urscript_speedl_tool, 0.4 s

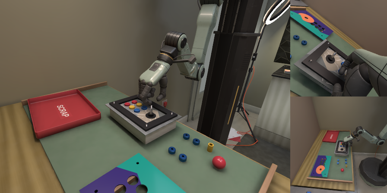R 41 289 581, 0 100 0, -76 0 -64, 16, tips 22 31 129, 23 81 130, 8 52 89, -13 49 80. Base. Camera 1166, 1 41 91, 100 -3 0

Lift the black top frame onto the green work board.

speedl(in_tool([0.001, 0.001, 0.021, 0.00, 0.00, 0.00]), a=5)
rq_move(220)
set_thumb([0.000, 0.000, 0.000])
set_index([0.000, 0.000, 0.000])
set_middle([0.000, 0.000, 0.000])
set_ring([0.000, 0.000, 0.000])
set_base([0.000, 0.000, 0.000])
